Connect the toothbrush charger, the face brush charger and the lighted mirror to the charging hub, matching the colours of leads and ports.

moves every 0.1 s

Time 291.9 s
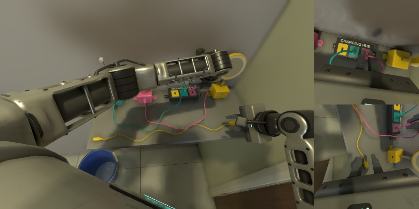C552 R568614315482584552481445582028e582598221 L542610363495587550600500509010e476562314

R506503497506497487500
R505502498504498491500
R503501500502500495500
R501501500
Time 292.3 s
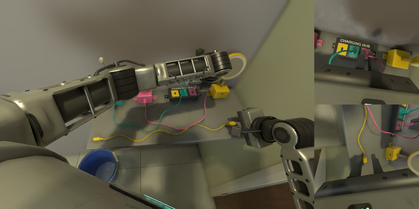C552 R570615314492582557470444577028e583597218 L542610363495587550600500509010e476562314

R499500500500500500500
hold
R500500500
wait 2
L500506501500501499500
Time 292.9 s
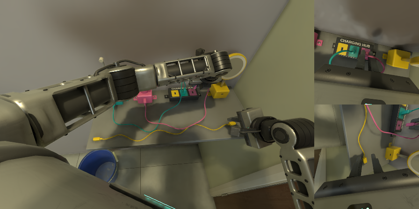C552 R570615314492582557470444577028e583597217 L542610363495587550600500509010e476562314

L499512501499501499500
L499513501499501500500
L500510501
L501507500
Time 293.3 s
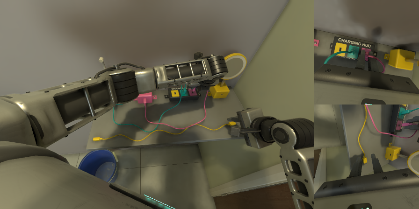C552 R570615314492582557470444577028e583597217 L542615363496587549600500508010e475564313

L500505500
L500504501
L500504503
L500504504
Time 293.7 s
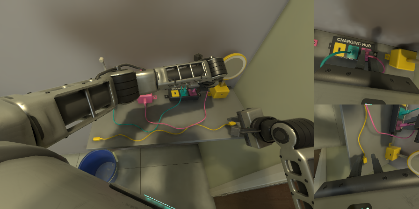C552 R570615315492582557470444577028e583597218 L542616364496587549600500508010e476564313

L499505504
L499506503
L500508502
L500510501
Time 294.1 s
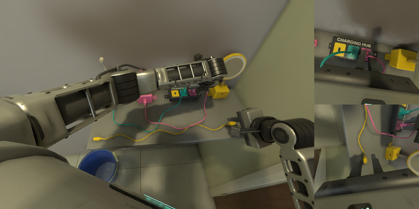C552 R570615315492582557470444577028e583598218 L542616364496587549600500508010e476564313

L500512501
hold
hold
L499511501
